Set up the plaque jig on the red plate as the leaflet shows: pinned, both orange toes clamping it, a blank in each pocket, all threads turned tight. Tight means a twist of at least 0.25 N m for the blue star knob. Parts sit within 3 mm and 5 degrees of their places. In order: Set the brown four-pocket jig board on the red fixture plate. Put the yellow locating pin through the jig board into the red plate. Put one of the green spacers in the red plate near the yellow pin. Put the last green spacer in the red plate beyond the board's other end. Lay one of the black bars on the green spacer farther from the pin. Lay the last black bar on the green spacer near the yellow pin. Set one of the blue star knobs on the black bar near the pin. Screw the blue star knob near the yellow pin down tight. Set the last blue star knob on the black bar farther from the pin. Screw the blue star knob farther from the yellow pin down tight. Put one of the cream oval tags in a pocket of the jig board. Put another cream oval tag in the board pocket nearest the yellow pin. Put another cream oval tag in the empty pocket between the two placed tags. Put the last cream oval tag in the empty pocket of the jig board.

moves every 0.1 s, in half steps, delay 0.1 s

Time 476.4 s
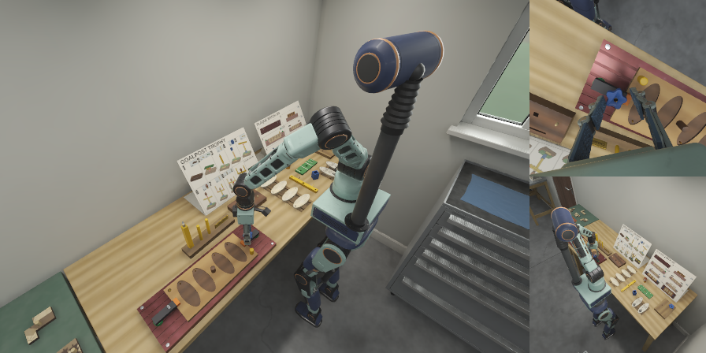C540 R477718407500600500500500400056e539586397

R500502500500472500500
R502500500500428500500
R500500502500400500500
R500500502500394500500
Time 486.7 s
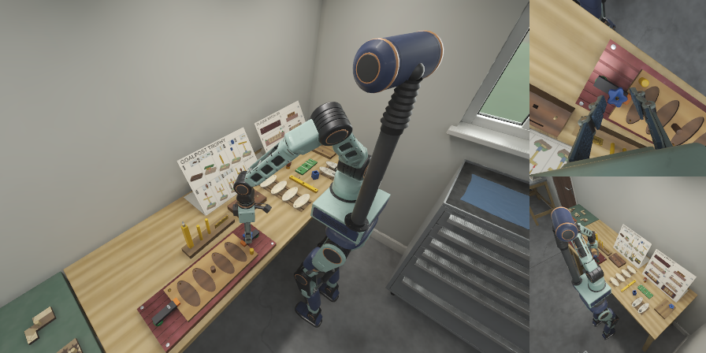C540 R478715408499600500509501400055e540584399

R541472584500480500500
R550484606500476500500
R555494616500474500500
R555500616500472498500
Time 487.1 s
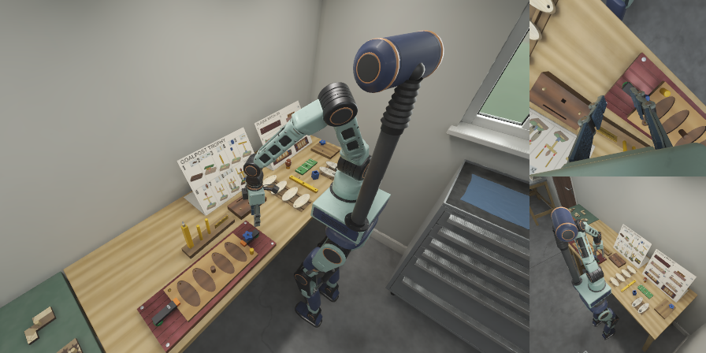C540 R486709427499600500524500403056e545575410

R555502616500472498500
R555500614502472500500
R557500615502472500500
R561500615502472498500
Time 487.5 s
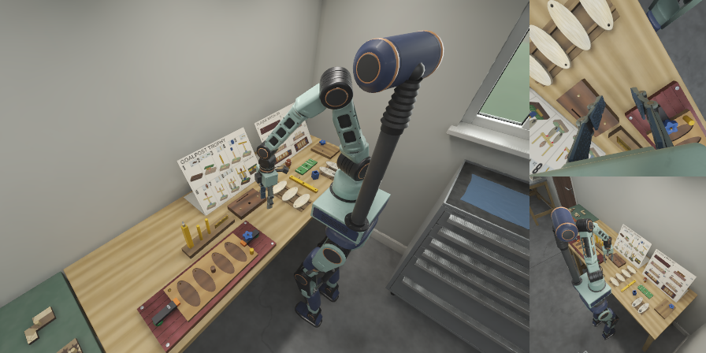C540 R498709452499600500545500410060e547570426

R563500613502474498500
R562500611502474500500
R564500611502472500500
R566502610502472498500
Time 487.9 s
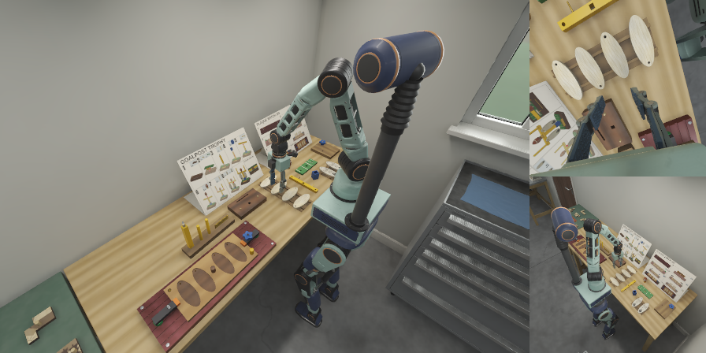C540 R512709477499600499562500421060e549567440

R568502610502472498500
R570500608502472498500
R570500608502472500500
R570500608502474500500
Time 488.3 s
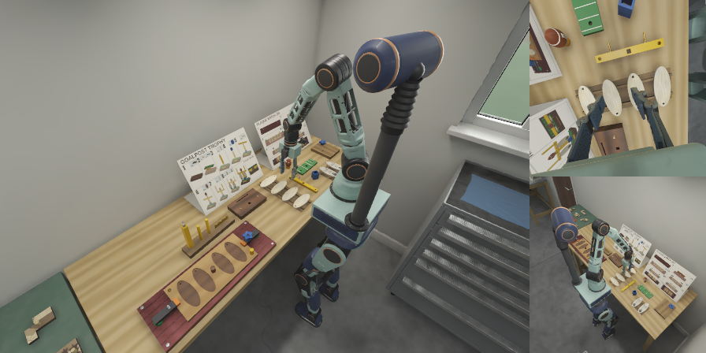C540 R527709501499600499577500436060e551568453

R572500609502474498500
R572500609502472498500
R570500608502472498500
R572500607502472498500e505524567
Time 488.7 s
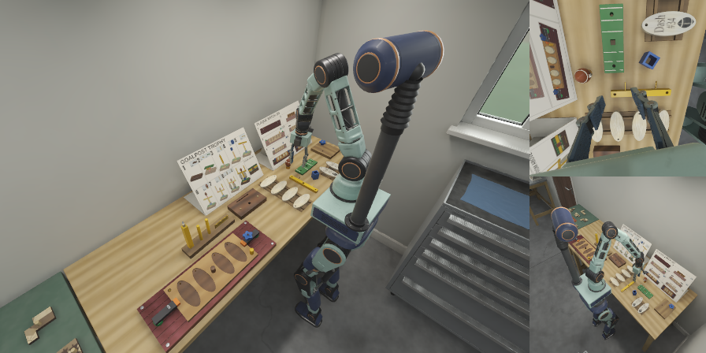C540 R543709525499600499589500453060e552571468

R572500607502472500500e509528568
R572500609502474500500e517530571
R572500609502474498500
R572500609502472498500
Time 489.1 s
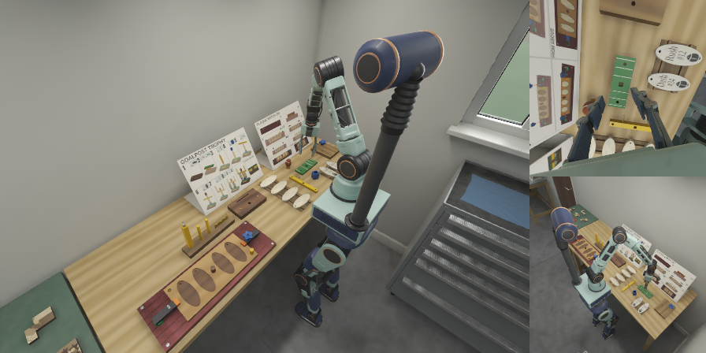C540 R559709549499600499596500473060e554577484

R572498607502472500500
R572498607502474500500
R574500609504474501500
R572500609504472501500
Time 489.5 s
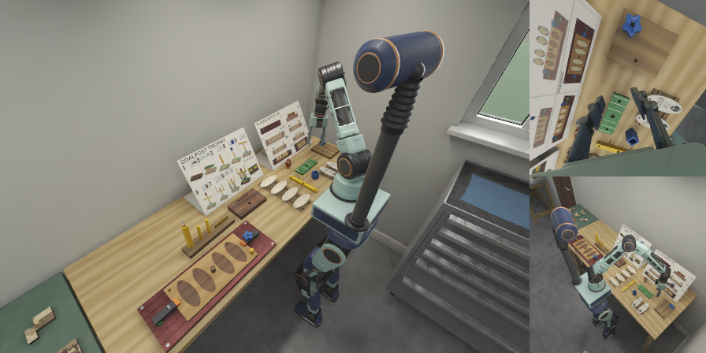C540 R575709573500600499600500494060e562586501

R572500607502472500500
R568506598502476500500
R557516584502480500500
R535524555504488499500
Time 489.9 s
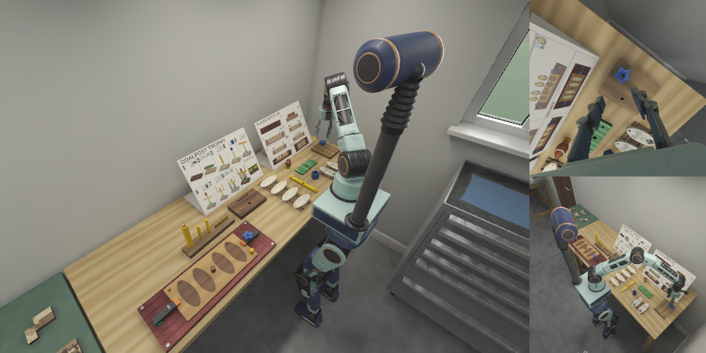C540 R590710595499600498599501513060e573601516

R516528530504494499500
R505518511
R501506504502498500500
hold
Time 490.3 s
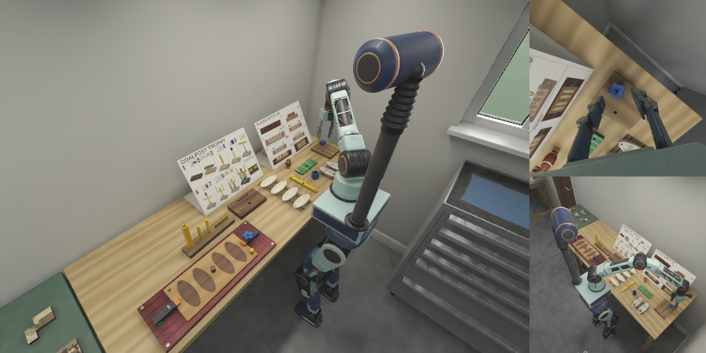C540 R593715601500600499598500518060e577610522

hold
hold
R498516502
R496530503502500498500
R496536503
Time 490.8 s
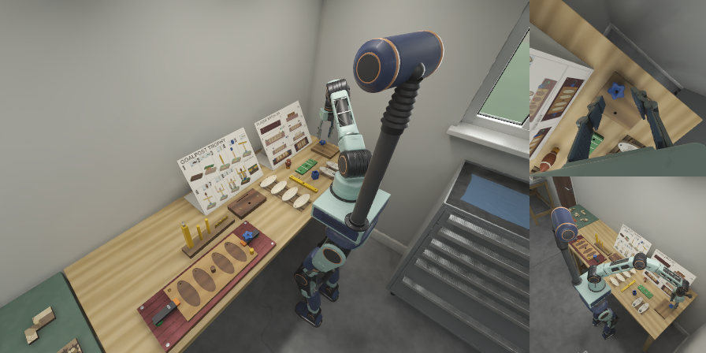C540 R593716601500600500598500519060e577610522

R496532501
R500530502
R500528500
R500516500
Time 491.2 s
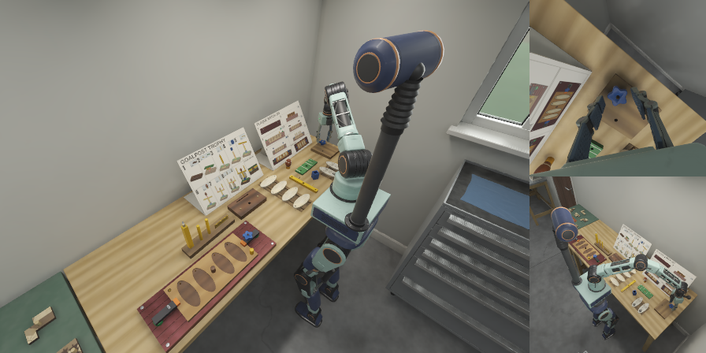C540 R593724601500600500598499519060e577614524

hold
hold
R500500500500498500460
R500500500500498500460
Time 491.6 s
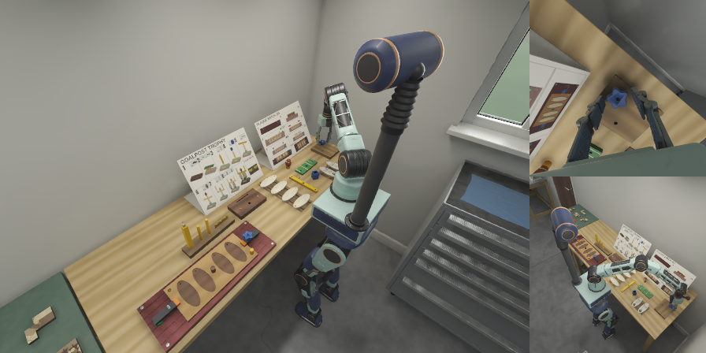C540 R593726601500600501598500519060e577615524

R500500500500500500460
R500500500500502500460
R500500500500500500460
R500500500500500500490
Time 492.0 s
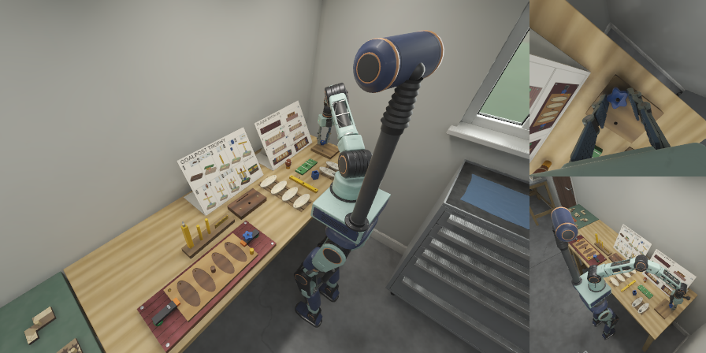C540 R593726601500600501598500519043e577615524

R500498500500500500490
R500484500500500500490
R500470500
R500466500
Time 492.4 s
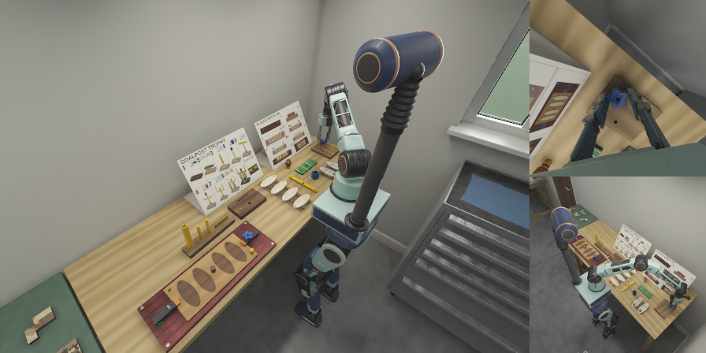C540 R593723601500600501598500519043e577614524

R500470500
R500480500
hold
hold
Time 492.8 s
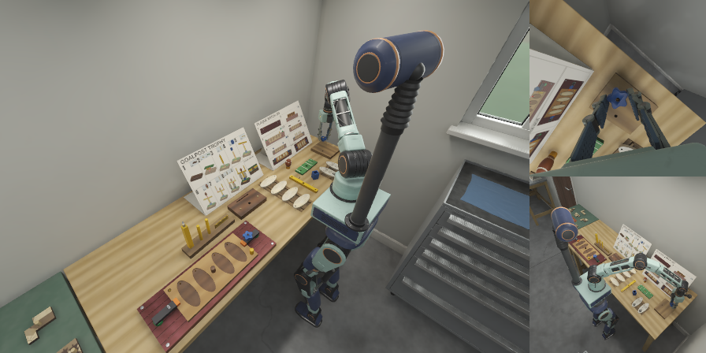C540 R593718601500600501598500519043e577611522

hold
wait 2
R493482491500496500500
R485462480500488500500
R464454451500472500500
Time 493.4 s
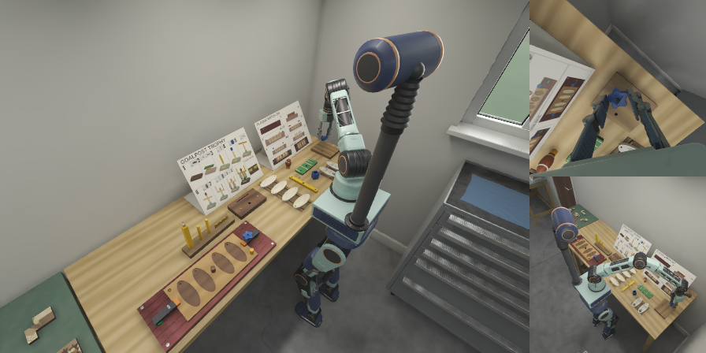C540 R592715600500600501598500521043e576609521

R446462422498458500500e467420443
R432474402498448500500
R427488395498442500500
R426496393498440500500
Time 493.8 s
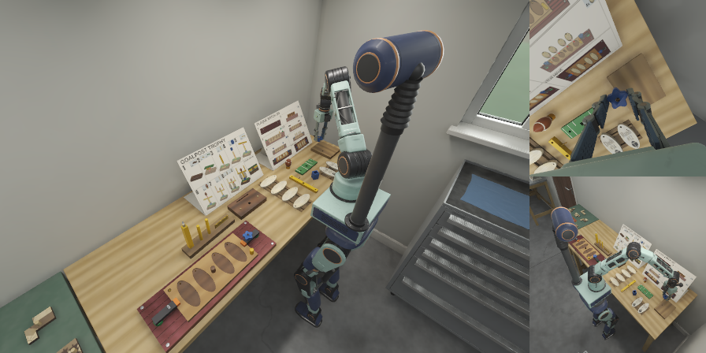C540 R580708583500600501585499552043e571593510

R426498393498442500500
R425500395498442500500
R425502395498440500500
R426500393498440500500
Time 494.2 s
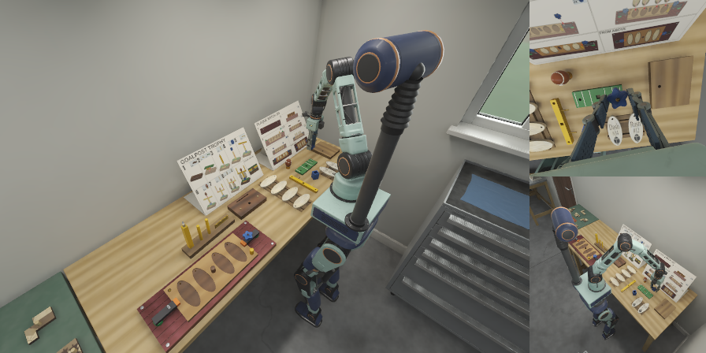C540 R564708560500600502554499584043e568579495

R426500393498440500500
R427500395498442500500
R427500395498442500500
R426500393498440500500
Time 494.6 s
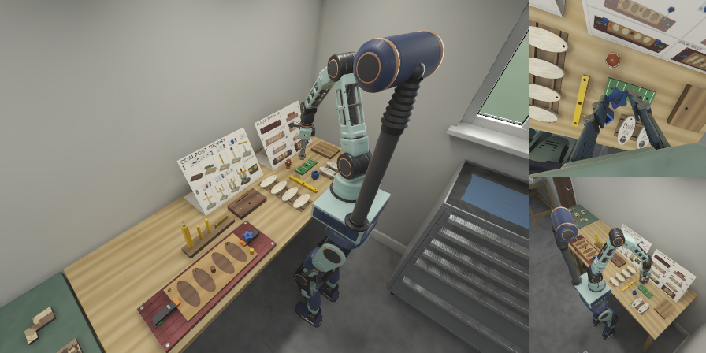C540 R547708536500600501511499599043e567571482

R428500393498442500500
R427500397498442500500
R427500395498442500500
R425500395498442500500
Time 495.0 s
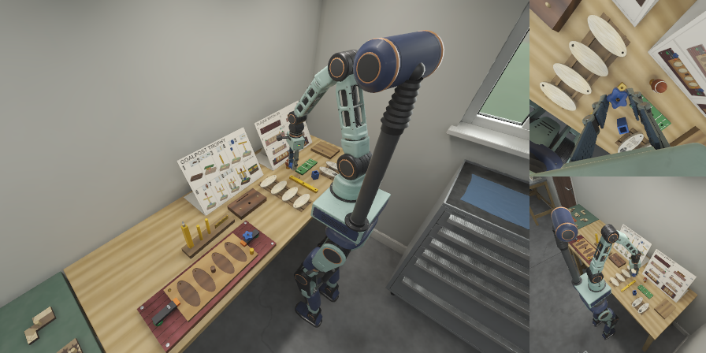C540 R531708512500600501466499594043e565567471

R425502395498442502500
R427500397498442502500
R427500395498442500500
R425500395498442500500
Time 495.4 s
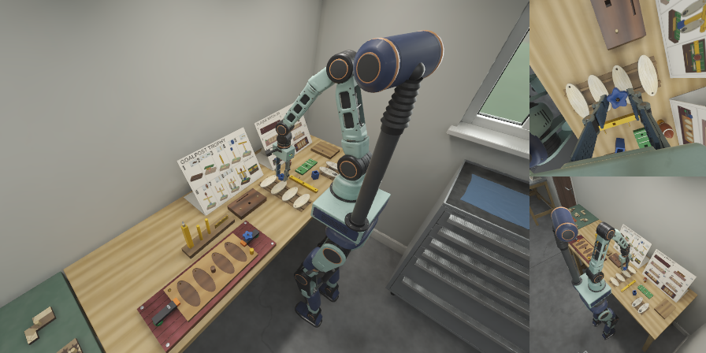C540 R515708489500600501429500570043e561566464

R423500395498442502500
R425500395498440502500
R427500395498440502500e459512478
R425500397500442502500e455514478
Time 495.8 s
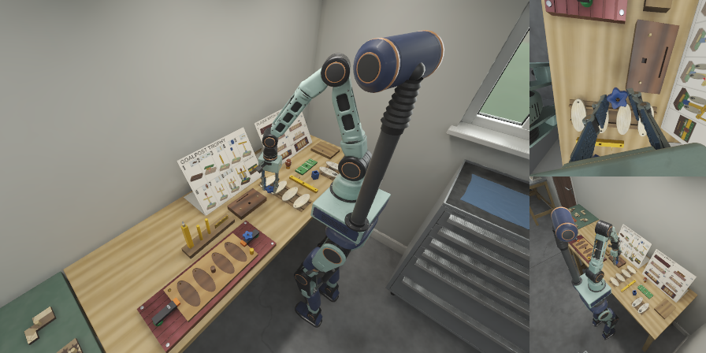C540 R499708465500600500405500531043e554567459

R425500395500442500500
R425500397498442500500
R425500395498442502500
R424500393498442502500
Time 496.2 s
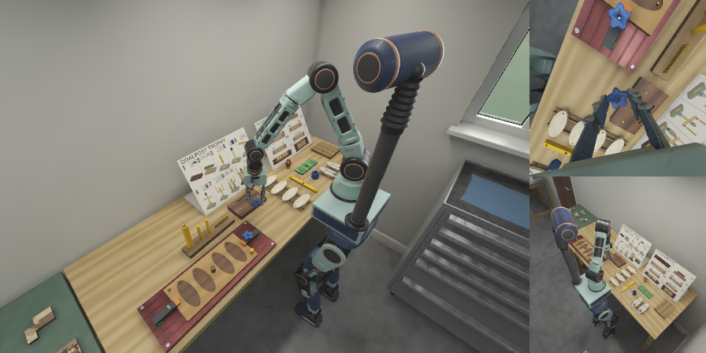C540 R483708442501600500401501487043e542572455

R425500395500442502500
R425500395500442502500
R425498395498442502500
R426498393498440502500
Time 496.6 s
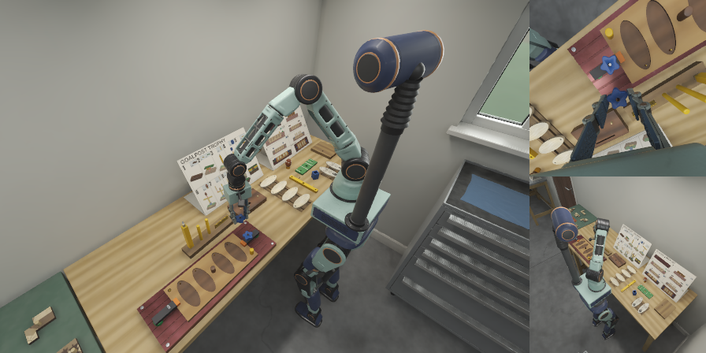C540 R467708419501600500416500445043e529580451

R427500397500442502500
R432502404500448502500
R439504415500454502500
R459510444498468502500
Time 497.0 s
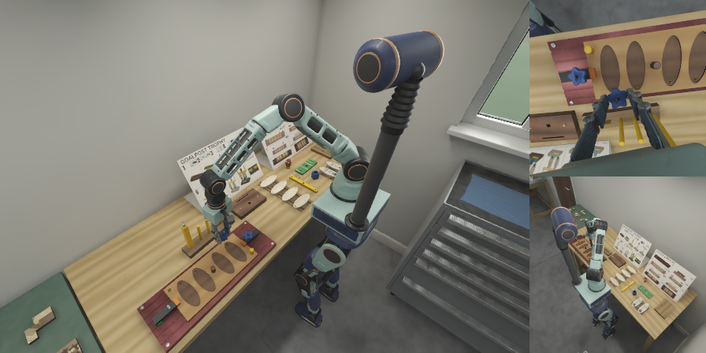C540 R452708397501600500446501416043e515593443

R476516467498480502500
R490512487
R497504496
hold
